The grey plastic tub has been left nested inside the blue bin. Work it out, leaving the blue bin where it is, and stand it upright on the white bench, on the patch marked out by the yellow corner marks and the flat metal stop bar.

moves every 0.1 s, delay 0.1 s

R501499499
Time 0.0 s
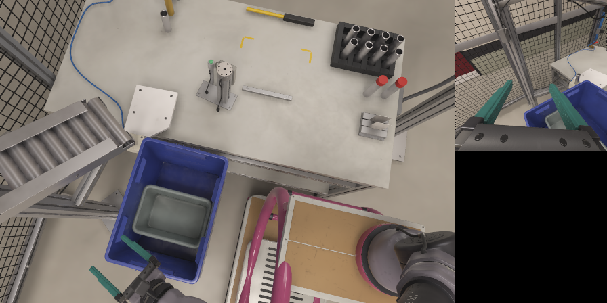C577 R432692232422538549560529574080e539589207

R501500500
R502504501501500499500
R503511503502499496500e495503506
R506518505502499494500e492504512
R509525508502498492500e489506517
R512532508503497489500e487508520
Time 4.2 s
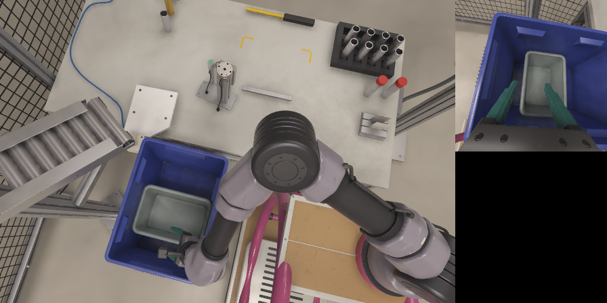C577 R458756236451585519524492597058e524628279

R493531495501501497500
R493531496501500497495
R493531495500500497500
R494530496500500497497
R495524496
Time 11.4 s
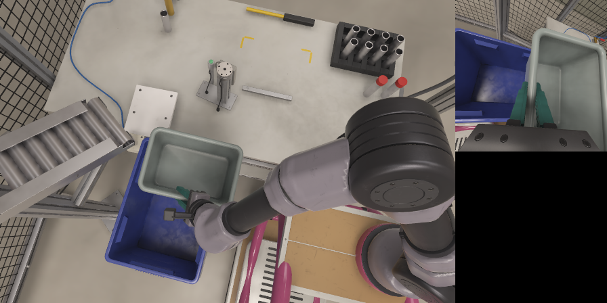C577 R470719272453580538522469593013e549589269

R547500535
R548501535503501500500
R548502534503501500500
R547503533503500500500
R547505534
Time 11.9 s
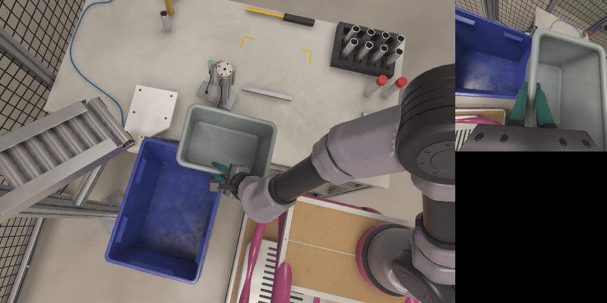C577 R494721290453578541523466591013e564585277

R547508534502501498500e531502526
R547510534e532505527
R545511534500502497500e539509532
R545512535e551515540
R541511538500502498500e563523546
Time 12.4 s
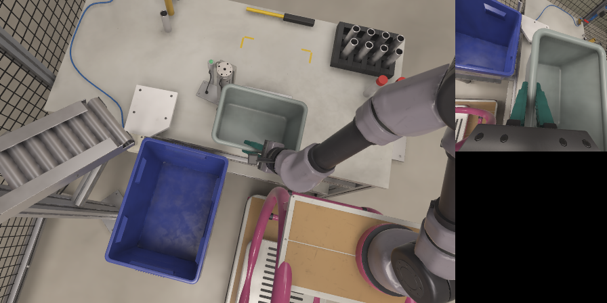C577 R517726307455579541523465591013e581586291

R538510539e570529544
R533510543501500500500e575534539
R530511546501499501500e575537532
R527514548500499501500e566537524
R523515549499499501500e556536517
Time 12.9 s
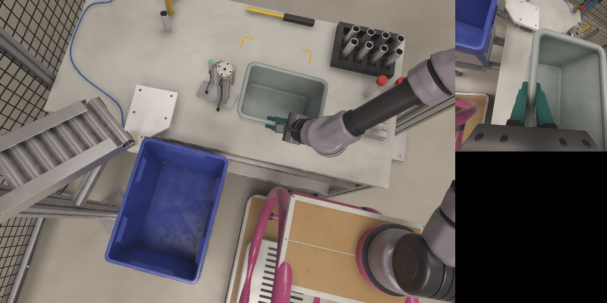C577 R535733329455580541522466591013e617602312

R519517550499500500500e544534514
R515517551498501499500e527528511
R511516552497501498500
R508515553497501498500
R503515551497501498500
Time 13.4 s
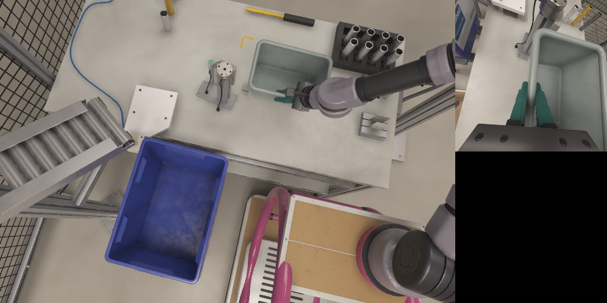C577 R544742356455582535522472593013e635617319

R498517548497501497500
R492517543497501497500
R489517538498501497500
R489517531499501497500
R490517525499501497500
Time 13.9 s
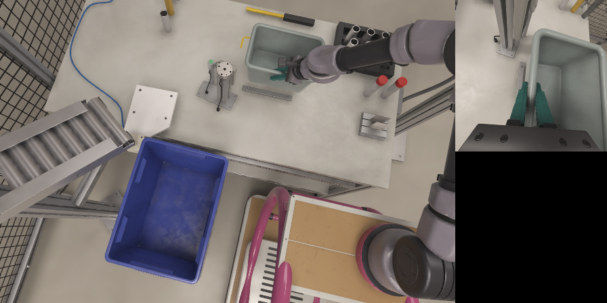C577 R542753378458586529522478595013e613618323

R492517516499501498500
R495517509
R499515504
R500511501501500500500
R500505500
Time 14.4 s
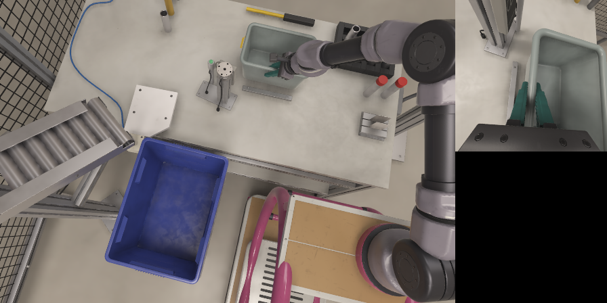C577 R539762385460587528522480595013e599625326

R500501499
hold
hold
R500500499499499500523
hold
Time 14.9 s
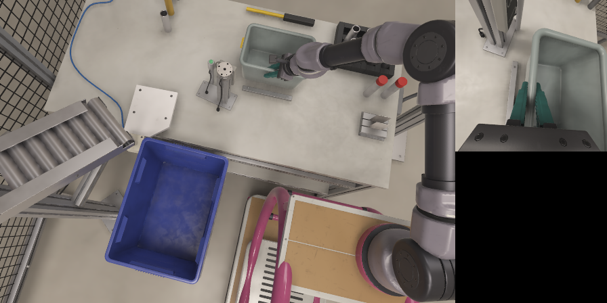C577 R538763385460587528522479595013e600627327

R500499499499500500500
hold
hold
hold
R500498499500500500503
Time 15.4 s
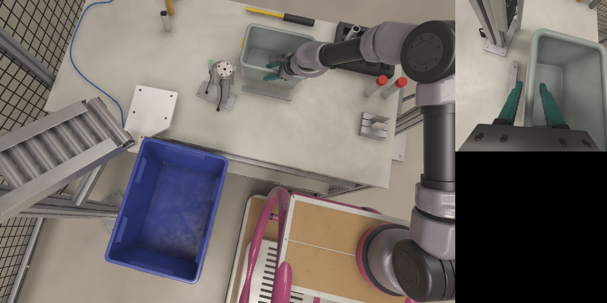C577 R539763385460587527522480596036e599627327

R503493497
R506485495500500500507
R511475492
R515466489500500500515
R519460487
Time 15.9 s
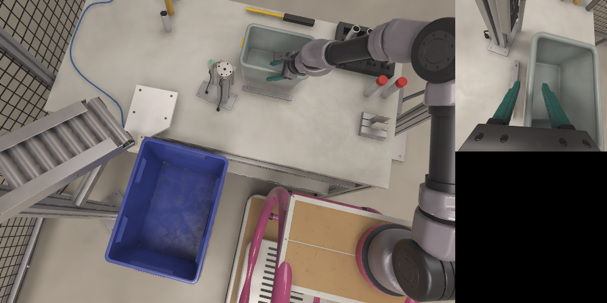C577 R542757383460587527522480596060e601622324

R519456486500500500513
R519458487
R516462488500500500506
R513471490
R509480493
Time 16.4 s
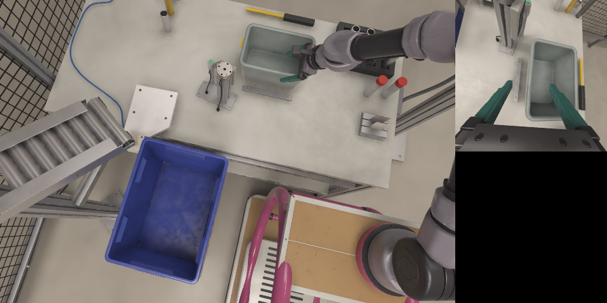C577 R551736377460587528522480596080e606603313

R505490496
R501495498
hold
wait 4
R499498499
hold
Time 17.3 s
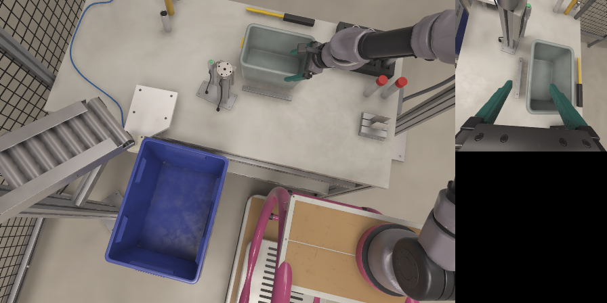C577 R553733376460587527522480596080e606598309

hold
hold
hold
hold
hold
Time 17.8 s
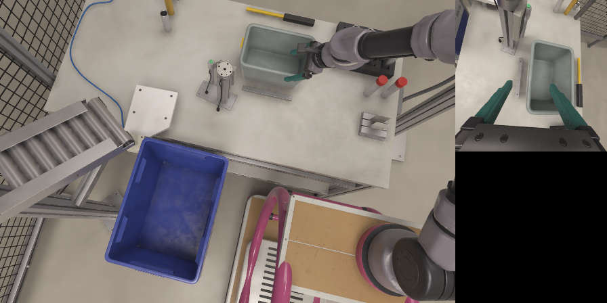C577 R552733376460587527522480596080e606598309

hold
hold
hold
